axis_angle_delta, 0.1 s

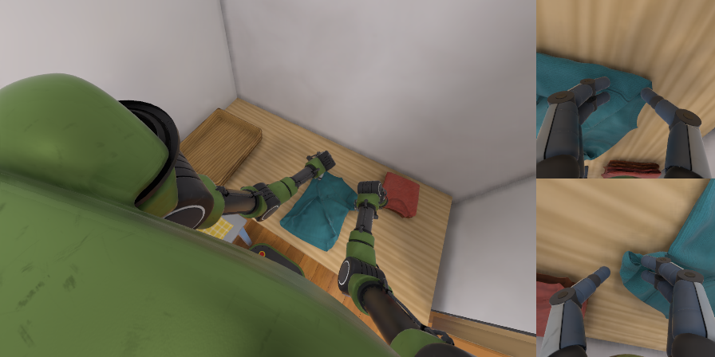R 588 -214 42, 6 -2 -100, -42 91 -4, 42, tips 0 -30 145, 12 29 147, -12 29 146. L 647 63 46, 6 -5 -100, 99 16 5, 42, tips 0 30 145, 12 -30 147, -12 -29 146. Base. Camera 88 34 924, 38 25 -89, 55 -84 0

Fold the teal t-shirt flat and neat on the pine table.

right position: 0.1 -0.2 1.6; rotation: -0.26 0.92 0.30 0.1; gripper: 4.3; thumb: 0.0 -0.1 0.0; index: 0.0 0.1 0.0; middle: 0.0 0.0 0.0
left position: 0.0 0.0 1.4; thumb: 0.0 0.0 0.0; index: 0.0 0.0 0.0; middle: 0.0 0.0 0.0
base: 0.0 0.0 0.0
